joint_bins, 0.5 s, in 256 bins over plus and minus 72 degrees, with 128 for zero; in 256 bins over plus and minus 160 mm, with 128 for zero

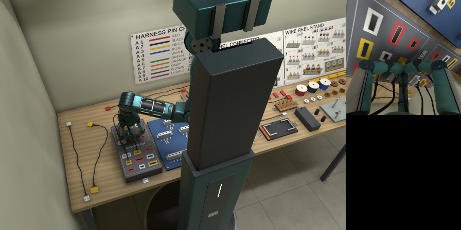R joints -61 -6 107 -22 -89 -119, 217 228 841, -25 1 -97, -97 4 25, 2, tips 0 -9 134, 8 5 134, -9 5 135. Torso joints 775. Base. Camera -611 385 1924, 61 -26 -75, -37 -93 2

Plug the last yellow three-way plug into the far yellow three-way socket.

128 128 125 128 131 129 0 128 129 127 126 126 126 130 126 126 128 128 128 128
